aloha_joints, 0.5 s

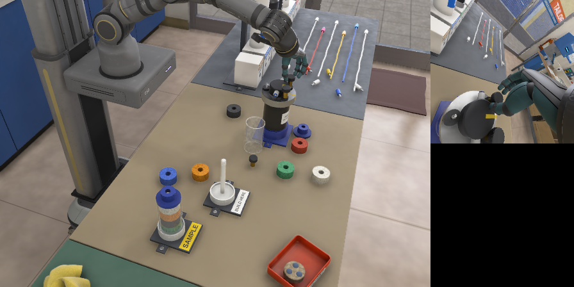R joints -5 50 -23 55 55 70 -84, 628 40 203, 0 -1 -100, 51 86 0, 31, tips 13 17 104, 18 61 105, 3 61 106. Torso joints 520. Base. Camera 783 -994 830, -27 70 -66, 93 37 1
[-0.090, 0.871, -0.395, 0.962, 0.959, 1.221, -1.467, 0.39, 0.013, 0.017, 0.104, 0.018, 0.061, 0.105, 0.003, 0.061, 0.106, 0.520, 0.000, 0.000, 0.000]

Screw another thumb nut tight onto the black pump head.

[0.016, 1.058, -0.331, 0.619, 0.937, 1.472, -1.569, 0.39, 0.013, 0.017, 0.104, 0.018, 0.061, 0.105, 0.003, 0.061, 0.106, 0.520, 0.000, 0.000, 0.000]
